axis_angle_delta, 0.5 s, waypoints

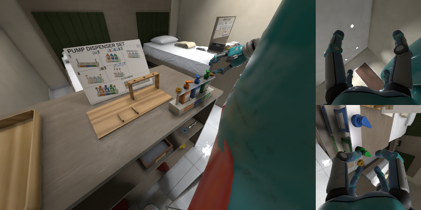R 223 -643 978, 71 -18 -69, 30 -80 52, 46, tips 0 -29 123, 30 0 124, 0 30 123, -29 0 123. L 228 105 1460, -71 -41 57, -59 79 -17, 126, tips 0 73 123, 73 0 123, 0 -73 123, -73 0 123. Base. Head -52 41. Camera 128 -66 1178, 47 -59 -66, -78 -62 0

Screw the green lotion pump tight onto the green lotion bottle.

right position: 1.2 -0.3 -0.1; rotation: -0.48 0.46 0.75 50.5; gripper: 4.4; thumb: 0.0 0.1 0.0; index: -0.1 0.0 0.0; middle: 0.0 -0.1 0.0; ring: 0.1 0.0 0.0
left position: 0.0 0.0 0.0
base: 0.0 0.0 0.0
head: 0.1 0.0
